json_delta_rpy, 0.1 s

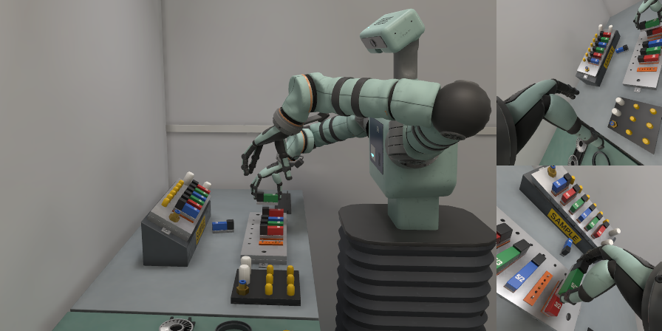R 384 -150 113, 1 0 -100, 100 -6 1, 61, tips 12 3 105, 18 77 106, 4 78 105. L 371 297 298, 0 0 -100, -88 48 0, 81, tips 13 10 103, 18 -89 104, 3 -90 105. Base. Camera 344 1320 549, 7 -97 -22, -100 -7 0

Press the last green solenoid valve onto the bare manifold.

{"right": {"position": {"x": -4.2, "y": 6.4, "z": -9.8}, "rotation": {"roll": -0.1, "pitch": -0.1, "yaw": 0.5}, "grip": 0.58}}
